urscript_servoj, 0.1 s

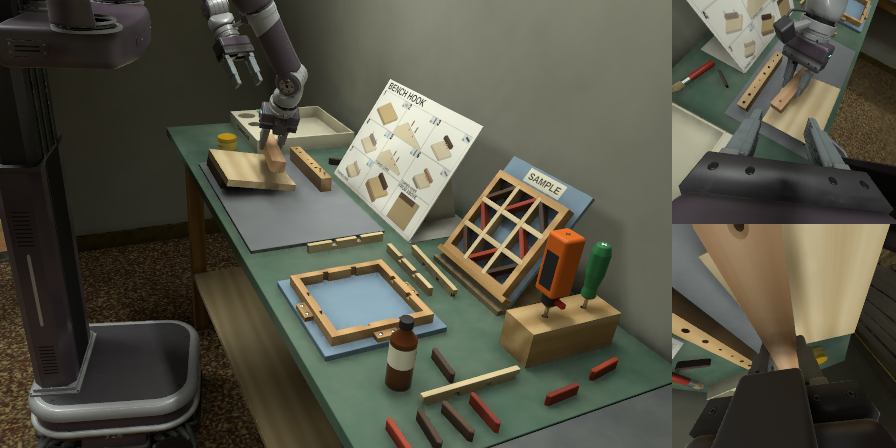R joints -18 62 44 46 -134 -39 -113, 439 42 102, -18 42 -89, -98 -6 17, 35. L joints 24 6 80 83 -92 -41 -163, 383 171 238, 36 -56 -75, -83 -56 1, 60. Torso joints 908. Base. Camera 323 -1449 637, 18 87 -45, 98 -17 6
servoj([-0.3146, 1.0887, 0.7734, 0.8025, -2.3348, -0.6884, -1.9676]) # right
rq_move(161) # right
servoj([0.4131, 0.1079, 1.3929, 1.4566, -1.6133, -0.7145, -2.8513]) # left
rq_move(93) # left
set_torso([0.908])
set_base([0.000, 0.000, 0.0000])

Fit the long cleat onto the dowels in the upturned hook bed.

servoj([-0.3694, 1.1833, 0.6892, 0.7426, -2.3997, -0.7701, -1.9483]) # right
rq_move(254) # right
servoj([0.4135, 0.1084, 1.3930, 1.4564, -1.6138, -0.7155, -2.8515]) # left
set_base([0.000, 0.000, 0.0002])
